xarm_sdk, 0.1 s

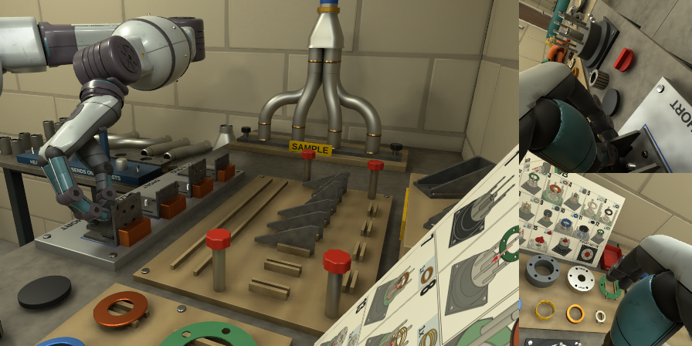R 774 -60 322, 0 0 -100, 100 -1 0, 119, tips 21 -14 152, 30 130 154, 6 130 155. L 645 229 55, 47 11 -88, -33 94 -7, 0, tips 22 -48 152, 31 -66 154, 6 -67 154. Base. Camera 1164 31 295, -66 68 -33, 71 70 2
right.set_servo_cartesian([774.0, -59.8, 321.9, -180.0, -0.1, 89.3])
right.set_gripper_position(850)
right.move_thumb(21.3, -13.6, 151.9)
right.move_index(29.9, 129.6, 153.6)
right.move_middle(5.7, 130.3, 154.5)
left.set_servo_cartesian([645.2, 229.1, 54.5, -175.6, 28.5, -158.3])
left.set_gripper_position(0)
left.move_thumb(22.0, -47.9, 152.3)
left.move_index(31.0, -66.4, 153.9)
left.move_middle(6.1, -66.8, 154.1)
base.move(0.0, 0.0, 0.0)

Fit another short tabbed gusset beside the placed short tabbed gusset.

right.set_servo_cartesian([774.0, -59.9, 321.8, -179.9, -0.1, 89.3])
left.set_servo_cartesian([645.2, 229.1, 53.5, -175.6, 28.5, -158.3])
left.move_thumb(25.0, -69.9, 144.3)
left.move_index(29.0, -52.4, 147.9)
left.move_middle(6.1, -57.8, 150.1)
base.move(0.1, 0.0, 0.0)
